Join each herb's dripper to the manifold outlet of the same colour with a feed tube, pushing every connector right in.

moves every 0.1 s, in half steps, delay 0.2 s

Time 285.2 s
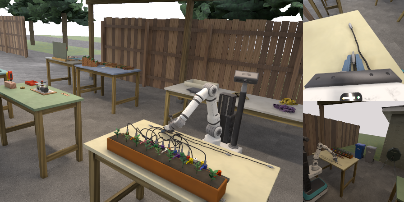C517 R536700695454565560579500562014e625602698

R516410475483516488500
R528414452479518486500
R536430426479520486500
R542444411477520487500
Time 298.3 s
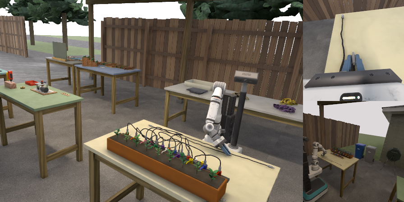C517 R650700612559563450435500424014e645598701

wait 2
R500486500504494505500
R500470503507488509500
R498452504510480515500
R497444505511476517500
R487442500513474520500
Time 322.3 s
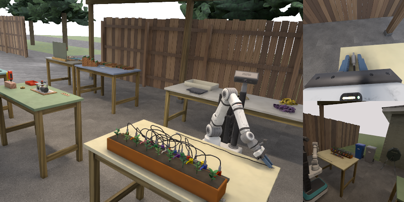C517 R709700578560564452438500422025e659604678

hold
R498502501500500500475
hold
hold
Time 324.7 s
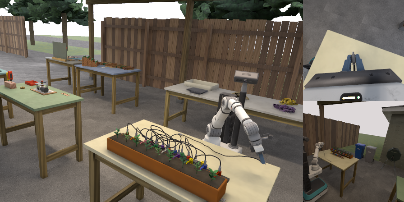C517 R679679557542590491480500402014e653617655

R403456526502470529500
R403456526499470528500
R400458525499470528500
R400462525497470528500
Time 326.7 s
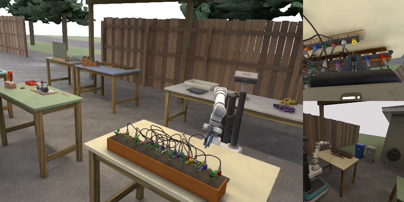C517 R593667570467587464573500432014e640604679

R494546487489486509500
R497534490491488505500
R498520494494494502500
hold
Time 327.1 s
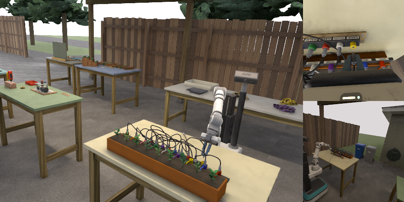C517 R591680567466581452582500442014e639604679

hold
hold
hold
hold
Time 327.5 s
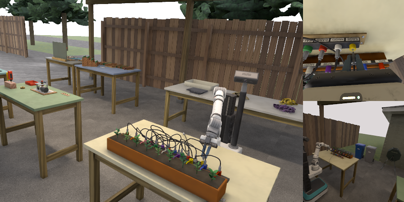C517 R591683566466579449583500444014e639604679

R500504500
R497510500
R497514500
R498514501
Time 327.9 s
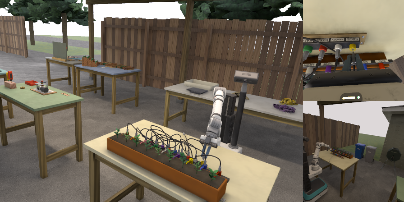C517 R591683566466579449583499444014e639604679

R500514500
R500516500
R499522498503500500500
R499530498504500499500
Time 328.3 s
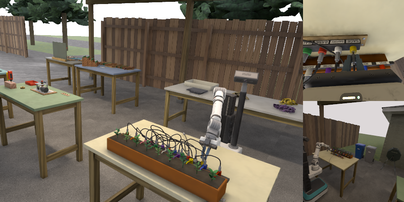C517 R591685566466579449583499444014e639605678

R499526498
R499528498505500496500
R499524498
hold
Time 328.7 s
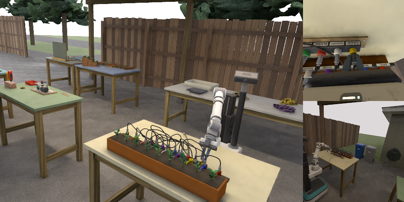C517 R591688566466579449583500444014e638605677

R499514498504500499500
R500506500502500499500
R500502500
R500498500500500500500
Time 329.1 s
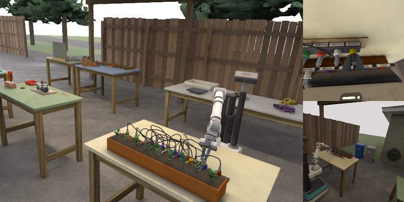C517 R591688566466579449583500444014e638605677

hold
hold
hold
hold
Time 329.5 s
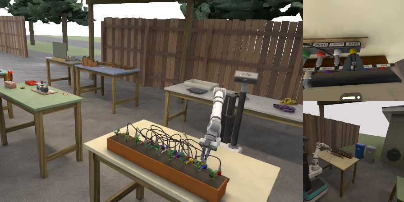C517 R591688566466579449583500444014e638605677

R500498500500500500511
hold
hold
hold
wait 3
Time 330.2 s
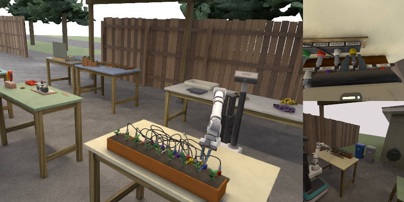C517 R591688566466579449583500444025e638605677

hold
R505480509506496498500
R511460517512494493500
R518434526519490488500
R522424531523488484500
R526410536528486483500
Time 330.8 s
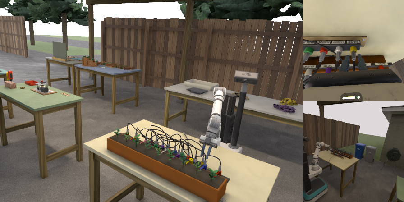C517 R592683568470583453585500447025e639604679

R526408543530484484500
R521418555533484484500
R512434570533484484500
R503452582534484486500
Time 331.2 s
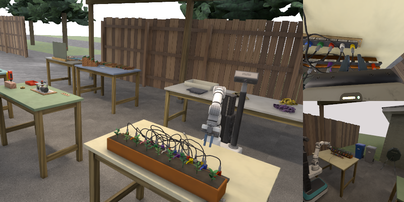C517 R597665576484593467590500456025e639603682

R496468592536484487500
R488490601536484487500
R483508610535484490500
R479522616535484490500
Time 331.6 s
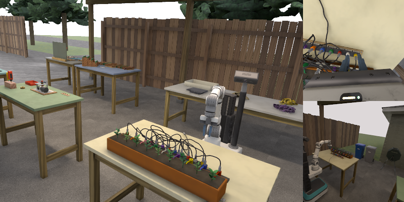C517 R598656592496599488594500466025e638603684

R478528617537484492500
R476534615538484493500
R475540614538484493500
R475542614539484495500
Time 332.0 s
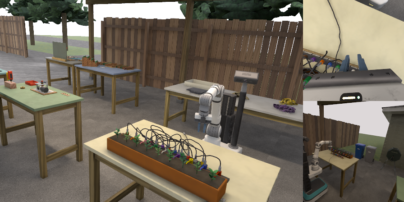C517 R594660615503599511597499478025e637601689

R474544612538484496500
R475544611539484497500
R477544613539484497500
R473546611537484499500
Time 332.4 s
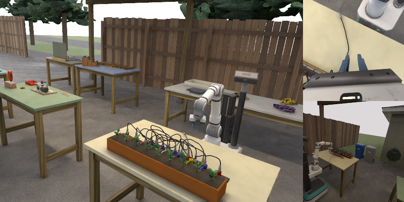C517 R589668637505593535599499489025e637600693

R473546608537484499500
R475546604537484502500
R477546594535484503500
R481548579531486504500
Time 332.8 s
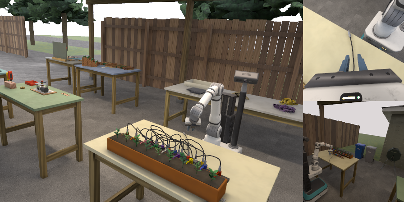C517 R585677658501582558600499500025e637600695

R487548561525488503500
R491546543521490504500
R493536533517492502500
R496522518
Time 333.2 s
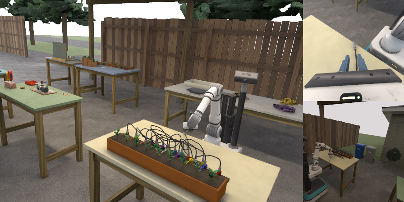C517 R582686673494569572600499508025e636600695

R499508508
hold
hold
hold
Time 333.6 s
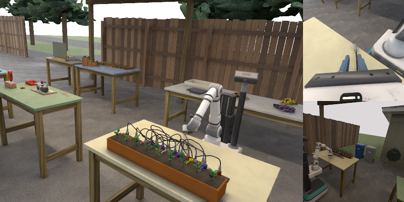C517 R581690676492564576599500511025e634601693

R501508517501498502500
R503516539503496500500
R503526559503496500500
R502528567503496500500
R503530562503496500500
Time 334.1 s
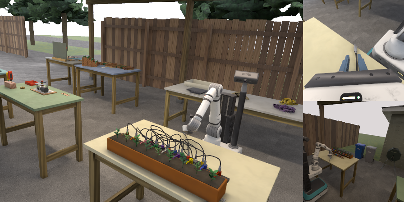C517 R581691680491564576599500512025e635600694

R503530549503496500500
R500530526
R500526510
R500516500
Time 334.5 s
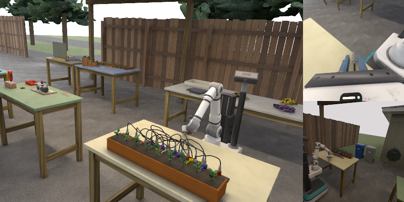C517 R582697692488562577599500515025e636599698

hold
hold
R499500498500500500476
R500498500
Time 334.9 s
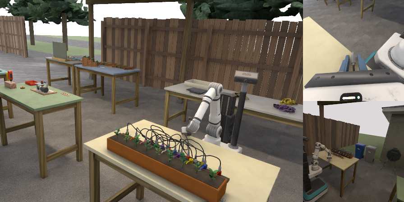C517 R582700693488562578599500515025e635600697

R500496500
hold
hold
hold
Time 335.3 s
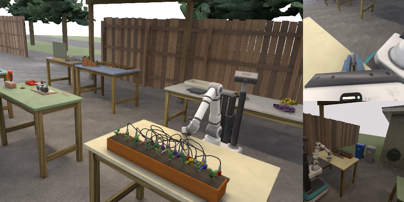C517 R582700693488562578599500515015e635600697

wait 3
R502480499494502499500
R502456496489506499500
R503432490480508498500
R501424476475512497500
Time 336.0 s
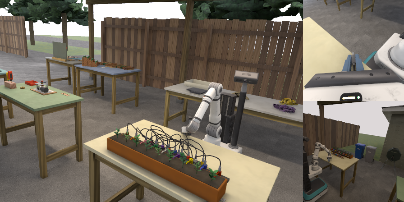C517 R582699693489562577599500515012e636600698

R501428446472514497500
R500438416470514498500
R498450397472514499500
R497454393472514499500
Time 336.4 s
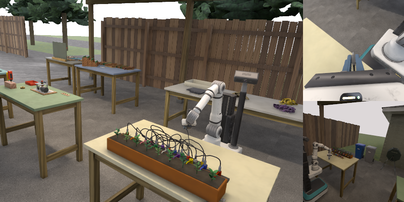C517 R582685688495575566600500507012e643598707

R496456391470514498500
R496456388469514499500
R496456388470516501500
R495456390471516502500
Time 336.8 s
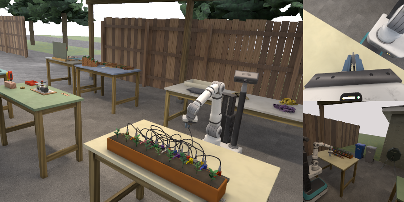C517 R581675666501586551600500498012e641598703

R495458390471514502500
R495456390470514504500
R496456388469514506500
R493458388469514506500
